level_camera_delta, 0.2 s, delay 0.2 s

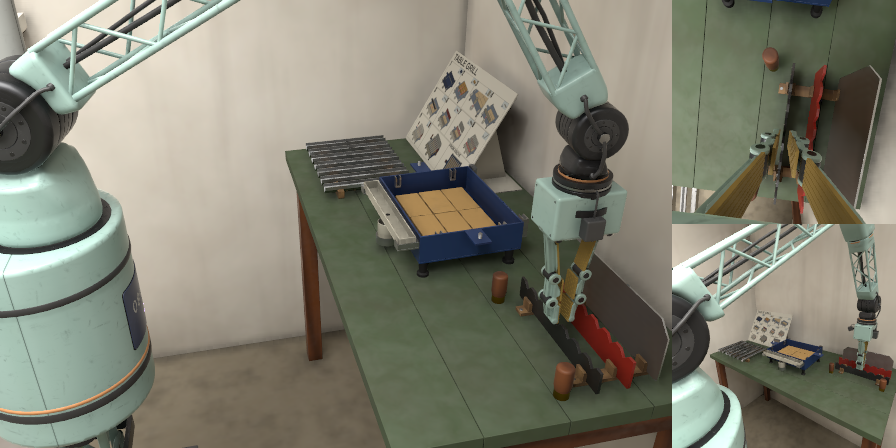R 375 714 957, 0 100 0, 98 0 20, 17. Base. Camera 795, -1 49 87, 100 3 0

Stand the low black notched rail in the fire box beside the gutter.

R500523500500500500500 B500500500
